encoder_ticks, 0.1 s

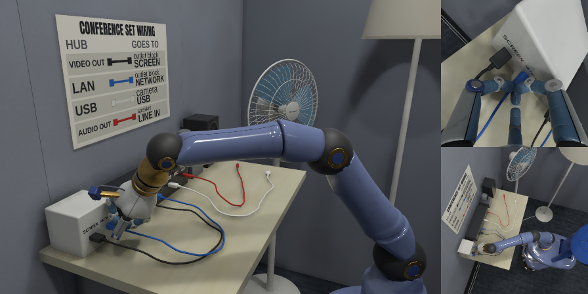R joints -32 31 1 63 -24 58 108, 649 280 40, 58 -3 -81, 31 -92 25, 1, tips 0 -8 133, 6 4 129, -8 7 134. Torso joints 219. Base. Camera 156 792 441, 40 -87 -30, -91 -42 0
1678,2399,2055,2765,1777,2713,3273,1,0,-8,133,6,4,129,-8,7,134,219,0,0,2048

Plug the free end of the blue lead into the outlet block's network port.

1676,2391,2053,2780,1774,2705,3279,0,0,1,127,0,1,126,3,-2,125,219,0,0,2048
